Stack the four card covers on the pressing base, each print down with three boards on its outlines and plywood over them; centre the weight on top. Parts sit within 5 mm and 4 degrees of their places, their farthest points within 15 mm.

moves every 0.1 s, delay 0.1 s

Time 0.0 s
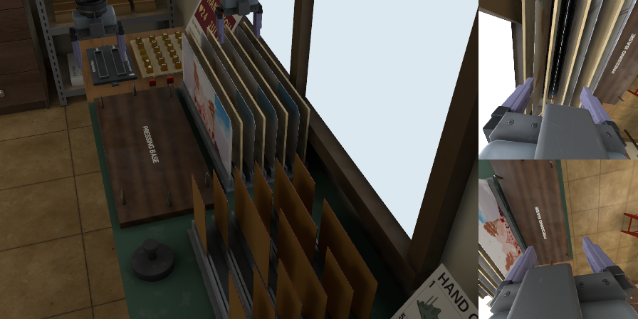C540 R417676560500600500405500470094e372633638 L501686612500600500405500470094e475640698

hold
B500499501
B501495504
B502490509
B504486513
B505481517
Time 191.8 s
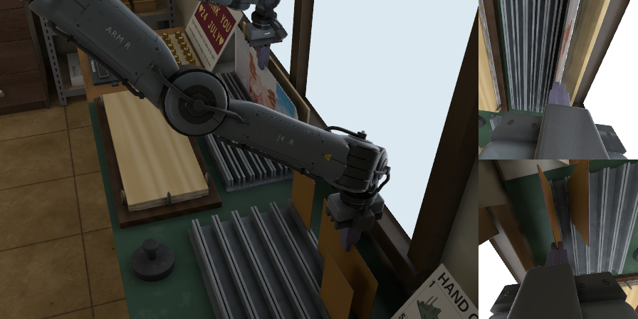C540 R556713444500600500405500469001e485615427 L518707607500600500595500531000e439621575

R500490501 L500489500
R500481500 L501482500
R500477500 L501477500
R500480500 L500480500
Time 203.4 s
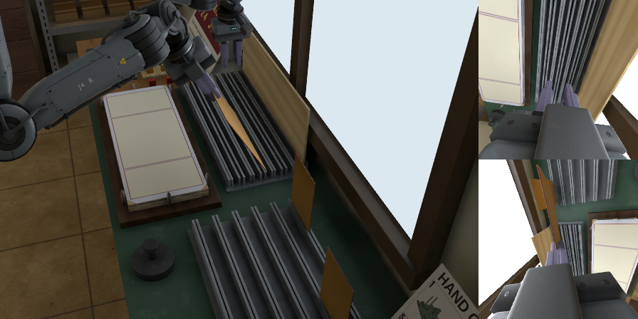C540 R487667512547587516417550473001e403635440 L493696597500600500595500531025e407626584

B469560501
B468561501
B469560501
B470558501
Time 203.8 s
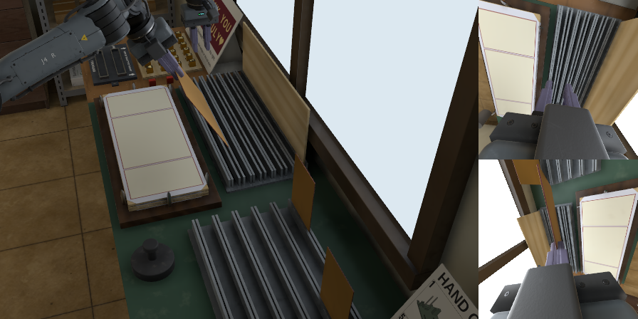C540 R465667534547587516418550473001e382635461 L471697618500600500595500531025e385626605

B472554501
B474551500
B476546500
B479541501
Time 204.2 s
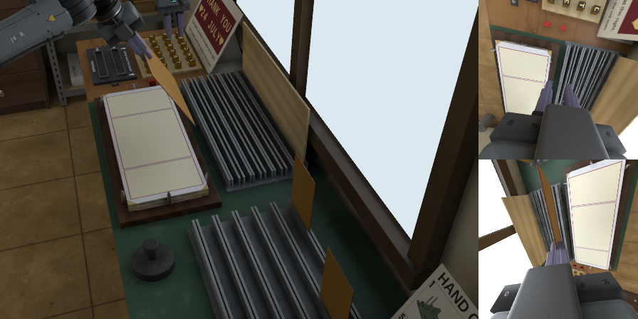C540 R445668554547587516418550473001e362635481 L451697638500600500595500531025e365626625

B482535501
B485529500
B489521500
B493514500
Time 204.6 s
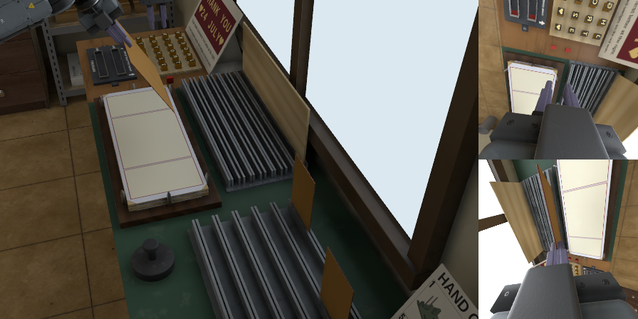C540 R432668567547587516418550473001e349635494 L438697651500600500595500531025e352626638

B496506500
hold
hold
hold
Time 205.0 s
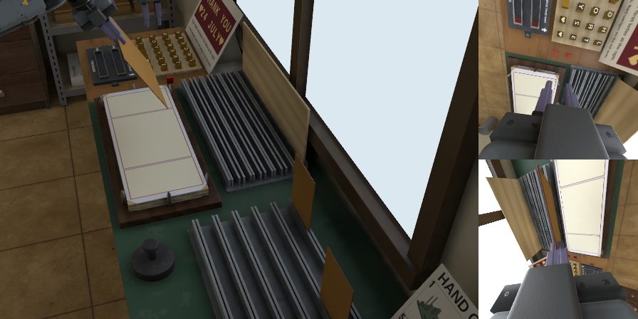C540 R429668570547587516418550473001e346635496 L435697654500600500595500531025e349626640

hold
hold
hold
R500506501501500498500
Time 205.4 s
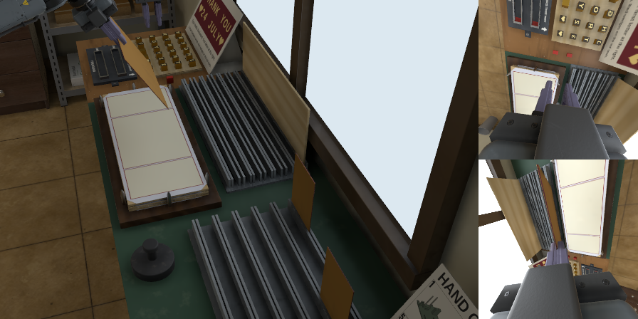C540 R429667570547587516418550473001e346635496 L435697654500600500595500531025e349626640

R500514502501500496500e527479459
R501521500501500494500e536470454
R499528501503500493500e538468462
R500533498503500492500e531476477
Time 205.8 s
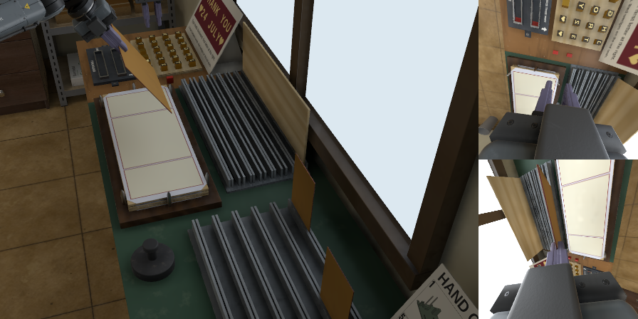C540 R429675571553583517421556474001e357628483 L435697654500600500595500531025e349626640

R500539498503500490500e516491494
R500544499504501488500
R499546499504501487500
R500545500503500487500
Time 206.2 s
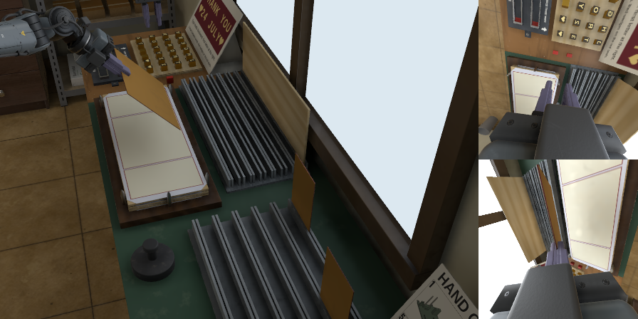C540 R429693570565573521430569478001e365623479 L435697654500600500595500531025e349626640

R499543500503500488500e490516522
R498540501503500490500e491515523
R499535501502500493500e492513523
R499529501502500495500e493511520
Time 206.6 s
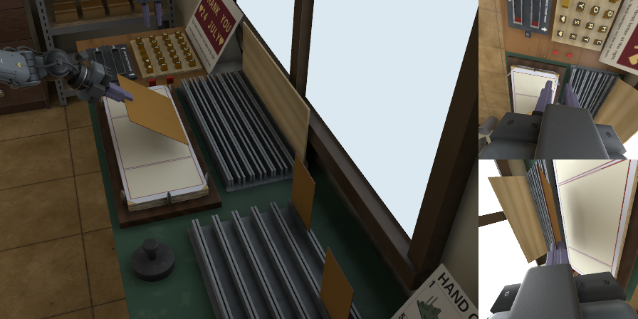C540 R429711570576560524443580482001e361630488 L435697654500600500595500531025e349626640

R499521500
R499513500500500500523
R501506500
hold
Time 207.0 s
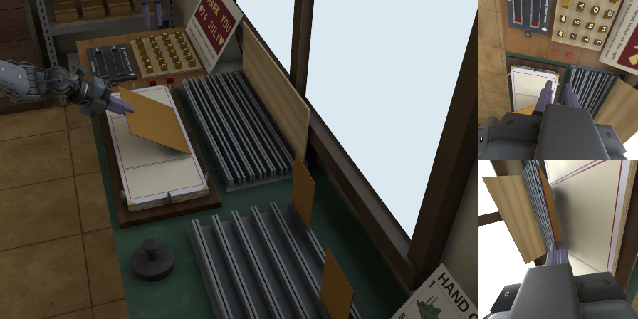C540 R429719570578557525445582482001e358633495 L435697654500600500595500531025e349626640

hold
hold
hold
R498502499
R494507498
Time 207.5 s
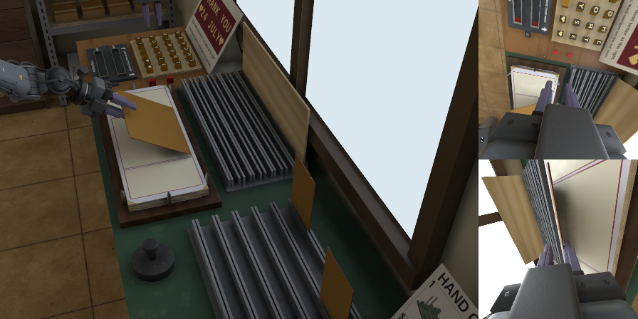C540 R429719570578557525445582482024e358633495 L435697654500600500595500531025e349626640

R489514497
R486522496
R484526495
R486526496
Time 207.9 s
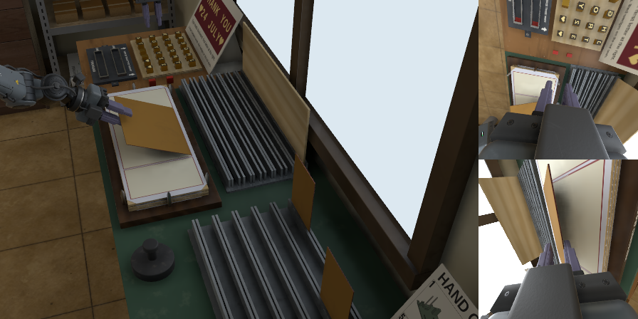C540 R425726569578557525445582482024e356635498 L435697654500600500595500531025e349626640

R489524497e495505517
R490518497
R490510496
R488502496
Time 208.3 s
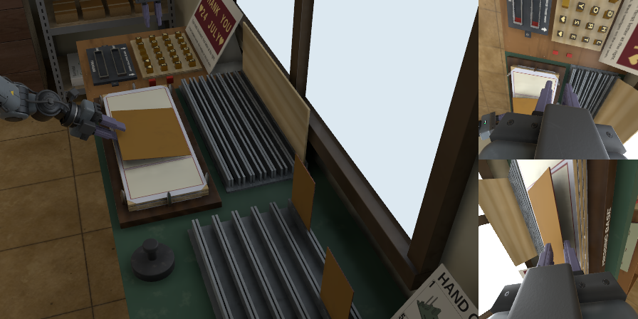C540 R420736567578557525445582482024e352637505 L435696654500600500595500531025e349626640

R488491496
R491477497
R496469498499500501500e504490471
R503469501498500505500
